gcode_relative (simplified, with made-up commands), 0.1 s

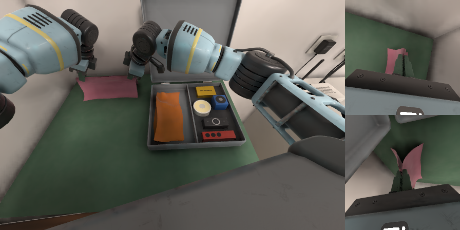R 686 39 92, 40 45 -80, -91 26 -31, 3. L 726 236 92, 16 48 -86, 98 -20 7, 3. Base. Camera 215 -19 415, 56 -15 -81, -27 -96 0

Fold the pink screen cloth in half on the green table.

T1 G91 G1 X0.5 Y-8.9 Z7.3 A-0.6 B-3.5 C-0.2 S0.4
T2 G91 G1 X-0.8 Y-7.9 Z6.9 A-0.1 B-0.3 C0.8 S2.1
